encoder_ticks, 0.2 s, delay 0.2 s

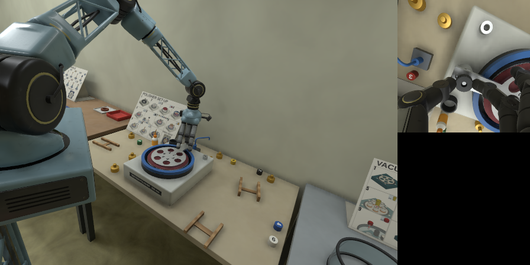R joints -61 60 -44 97 55 47 125, 663 357 156, 1 0 -100, -69 -72 0, 28, tips 0 -26 176, 30 94 176, 0 25 178, -30 100 175. Torso joints 647. Base. Camera 162 -456 630, 52 75 -41, 85 -51 13
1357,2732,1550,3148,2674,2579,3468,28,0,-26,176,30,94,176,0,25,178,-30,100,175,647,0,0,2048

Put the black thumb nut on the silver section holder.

1364,2725,1564,3147,2653,2568,3395,31,0,-29,176,30,94,176,0,26,178,-30,102,174,647,0,0,2048
